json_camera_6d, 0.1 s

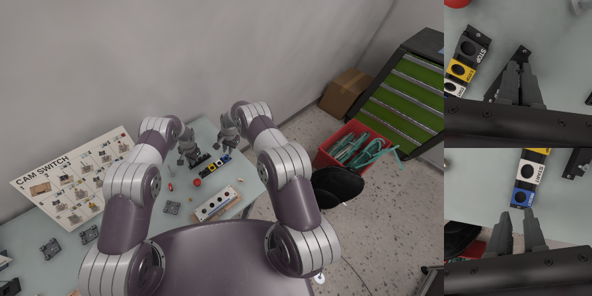R 30 11 973, 0 56 83, -88 -39 26, 20. L -153 68 980, 0 56 83, -89 -38 26, 8. Base. Camera 898, 0 -57 -82
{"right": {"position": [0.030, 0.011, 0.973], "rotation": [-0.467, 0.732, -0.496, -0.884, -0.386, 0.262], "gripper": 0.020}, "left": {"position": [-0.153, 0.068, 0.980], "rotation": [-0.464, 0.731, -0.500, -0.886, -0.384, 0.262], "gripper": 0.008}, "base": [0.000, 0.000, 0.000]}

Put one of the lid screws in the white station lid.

{"right": {"position": [0.030, 0.011, 0.973], "rotation": [-0.467, 0.733, -0.495, -0.884, -0.386, 0.262], "gripper": 0.020}, "left": {"position": [-0.153, 0.062, 0.969], "rotation": [-0.464, 0.731, -0.500, -0.886, -0.384, 0.261], "gripper": 0.000}, "base": [0.000, 0.000, 0.000]}
